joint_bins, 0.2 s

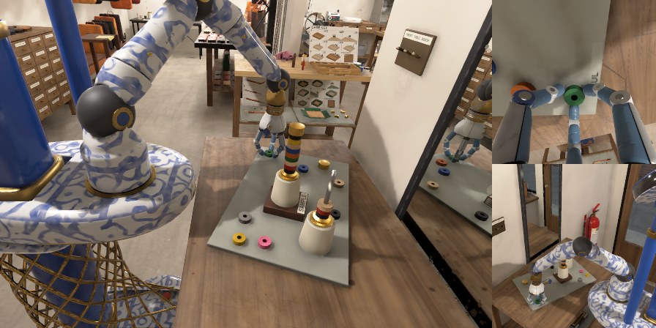R joints -55 46 -27 96 29 45 -115, 462 291 888, -1 1 -100, -64 77 1, 34, tips 0 -26 146, 21 13 147, -21 13 147. Torso joints 578. Base. Camera 323 -561 1382, 6 84 -54, 100 -3 6

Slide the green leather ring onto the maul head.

128 128 128 128 128 128 128 28 128 130 128 126 126 128 130 126 128 128 128 128 128
